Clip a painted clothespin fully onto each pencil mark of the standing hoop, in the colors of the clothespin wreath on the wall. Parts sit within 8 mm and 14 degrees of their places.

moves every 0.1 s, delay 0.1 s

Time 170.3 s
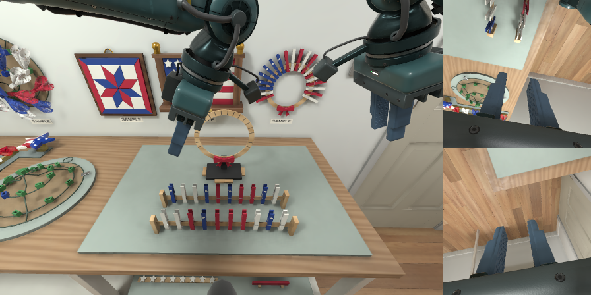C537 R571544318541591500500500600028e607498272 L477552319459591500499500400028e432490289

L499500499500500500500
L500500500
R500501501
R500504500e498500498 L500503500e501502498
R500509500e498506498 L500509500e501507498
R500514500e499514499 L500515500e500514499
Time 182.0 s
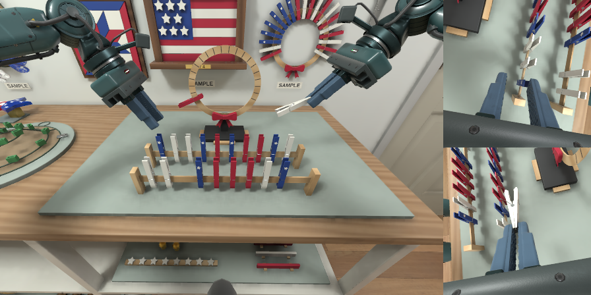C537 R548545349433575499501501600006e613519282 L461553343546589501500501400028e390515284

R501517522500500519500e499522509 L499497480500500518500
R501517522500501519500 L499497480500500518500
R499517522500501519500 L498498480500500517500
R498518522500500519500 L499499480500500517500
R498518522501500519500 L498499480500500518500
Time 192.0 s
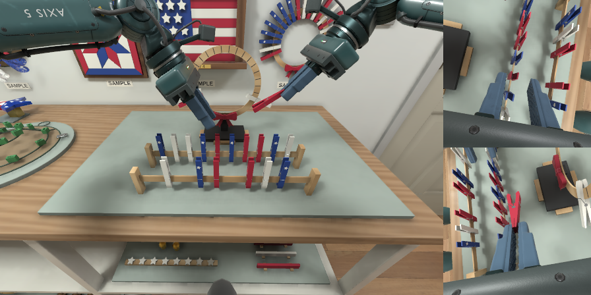C537 R534540350435576500501501600006e605512286 L494550338548588500500500400029e408506292

R516508525501500519500 L530500480500500518500e550474500
R515509525500500519500 L530501480500500518500e553478498
R513511524500500520500 L531501481500500518500e556483497
R512514524500500520500 L531502482500500518500e559489496
R510516524500500520500 L531503482500500518500
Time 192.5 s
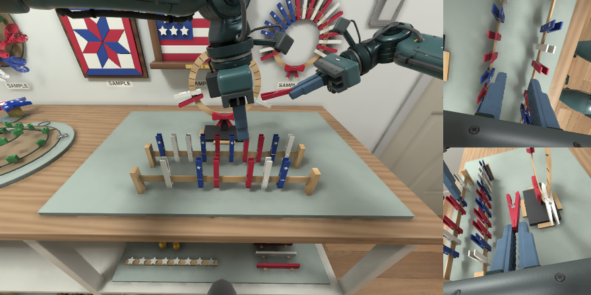C537 R542545363412548500500500600006e607527291 L511550328516599501500501400029e435494293

R507517523500500520500 L531505482500500518500
R501518523500500520500 L529507483500500517500
R497517521500500518500 L525510485500500516500
R496511513500500511500 L515508492500500510500
hold
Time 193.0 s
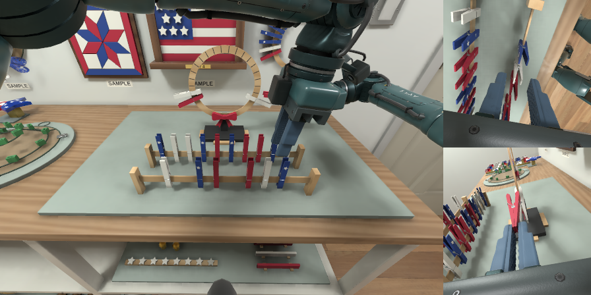C537 R545553375401514500500500600006e597544301 L526553319484599500500500400029e466495289

hold
hold
R497500500 L500505500500501499500
R492499500 L500509500
R486497500 L499510501
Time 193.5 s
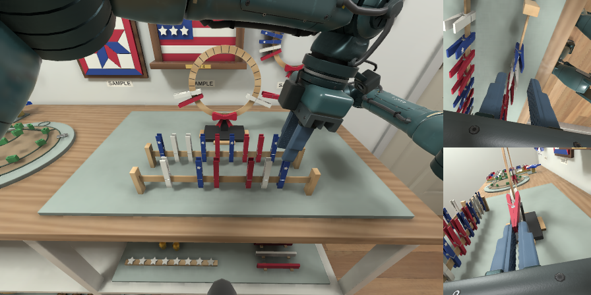C537 R544554377401511500500500600006e595546302 L528555318481598500500500400029e469496289

R484496500 L500510501
R483496500 L500509500
R484497501 L500508500
R488497501 L500506500
R494498500 L500504500
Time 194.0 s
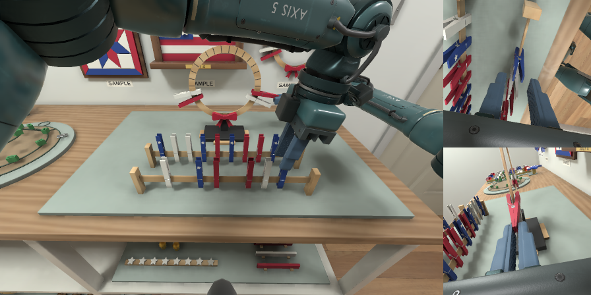C537 R536552377401511500500500600006e595545302 L528560318481598500500500400029e469498290

R498499500 L500501500501500500500
hold
hold
R499500500500500501522 L499500500500500500471
hold
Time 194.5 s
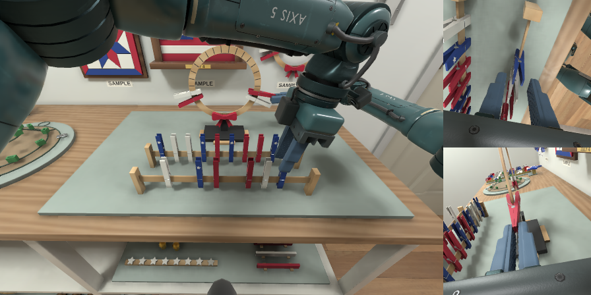C537 R535552377401511500500500600006e594545302 L528561318481598501500501400029e469498290

L500500500
R500500500
hold
hold
R503501499500500499500e502496500 L500497500
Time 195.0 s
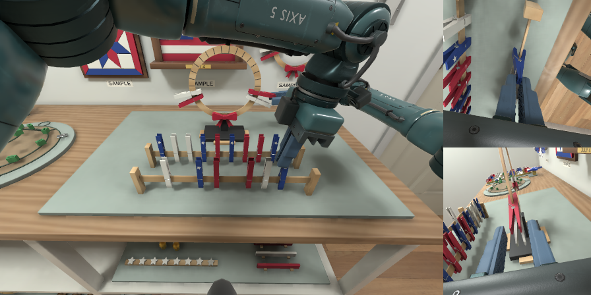C537 R534552377401510500500500600028e595545302 L528561318481598501500501400006e469497290

R514504495500500496500e510494495 L500480500500500499500
R523506489500500493500e517491489 L499462501500500497500e498493496
R516506481500500487500e526486482 L495455504500500490500e480483493
R501504474500500482500e528479479 L489459508499500484500
R489502471501500480500e524475479 L479465515499500481500
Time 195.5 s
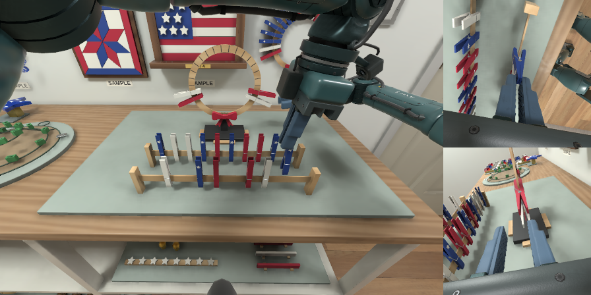C537 R541554372402520500500501600028e601541298 L527548319487599501500501400006e465493288

R485503472500500480500e516475483 L473475520499500481500
R482502475500500480500e508475488 L468485524500500481500
R479500477500500480500e500471493 L466491525500500481500
R476499479500500481500 L464496527500500481500
R474498480499500481500 L464499527499500481500
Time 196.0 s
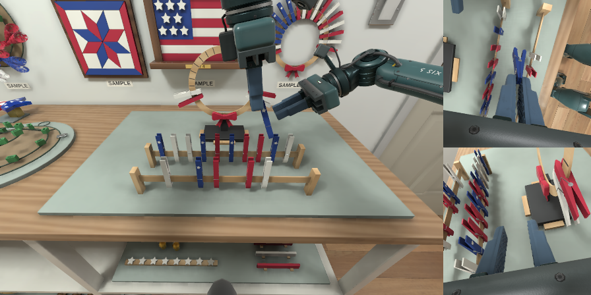C537 R533555358416554501501500600028e609527290 L512535329523597501500501400006e436491290

R474498482499500480500 L464502527499500481500
R473498484499500480500 L464504526500500481500
R472498485500500480500 L464505527500500481500
R471498486500500481500 L465506527499500481500
R470497487499500481500 L465507527499500482500
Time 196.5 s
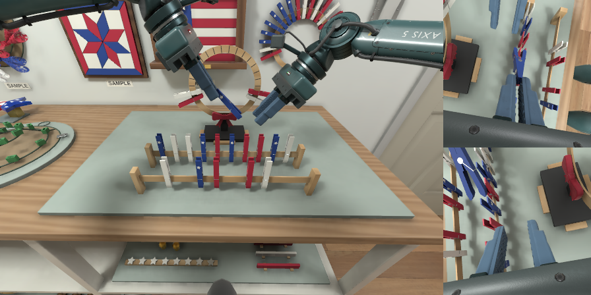C537 R519555349441580500501500600028e599511291 L493537343555584501500501400006e409506293

R470498488499500480500 L465508527500500481500e473531498
R469497489500500480500e449473505 L465508527500500481500
R469498490500500481500e446477504 L465508527500500481500
R469498492499500481500e443483503 L466509528500500481500
R469499493499500481500 L466509528500499481500
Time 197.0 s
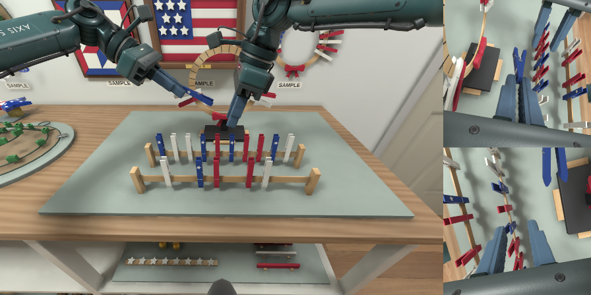C537 R503553343473596500501500600028e574497294 L474541358580560500500500400006e396523292

R469499493499500481500 L467508528499500481500
R469500494500500481500 L469507529500500481500
R471504496500500481500 L478504530500500483500
R474508497500500483500 L486501529500500484500
R483507497500499488500 L494500520500500489500
